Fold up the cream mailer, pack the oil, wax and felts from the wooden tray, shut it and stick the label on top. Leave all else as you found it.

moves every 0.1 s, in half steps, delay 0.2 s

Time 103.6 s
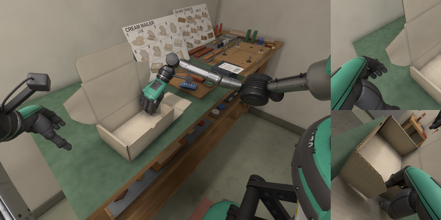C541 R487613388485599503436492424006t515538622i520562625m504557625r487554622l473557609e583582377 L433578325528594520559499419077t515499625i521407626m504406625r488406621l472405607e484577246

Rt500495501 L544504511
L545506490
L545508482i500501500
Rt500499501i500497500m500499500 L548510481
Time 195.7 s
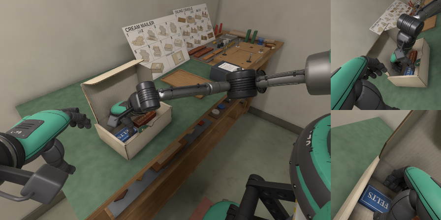C541 R463604354491599507422489562058t515511624i521583625m504584625r487584621l473586609e564572370 L455568306503594533494533406080t515501624i521406625m504406625r488405622l473405607e493582219

R545416493501492501500
R565434509500484503500
R584456530500476506500e577500570
R598474545500468508500e610502578
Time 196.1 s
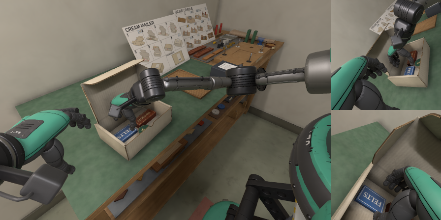C541 R467593353491599507421489560058t515510624i521583625m504584625r487584621l473586609e565570373 L455568306503594533494533406080t515501624i521406625m504406625r488405622l473405607e493582219

R605484552500464508500e631500576
R606484553500464508500t500498500i500502500m500502500r501502500l500502500
R602480558502462507500
R593474565502460510500t500498500i500502500r500502500l500502500
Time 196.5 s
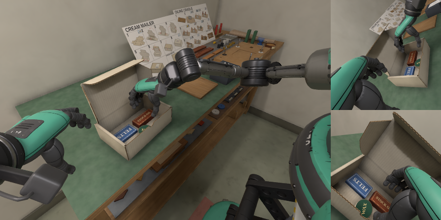C541 R485586360484599505411483543058t515510624i521583625m504584625r487584621l473586609e586571387 L455567306503594533494533406080t515501624i521406625m504406625r488405622l473405607e493582219

R583468572502456510500t500496500i500503500m500503500r500504500l500503499
R576462580500454511500t500498500i500502500m500502500r500502500l500501500
R572458584500454511500t500494500i500505500m500506500r500505500l500504499
R572456587502454513500t500498500i500502500m500502500r500501500l500501500
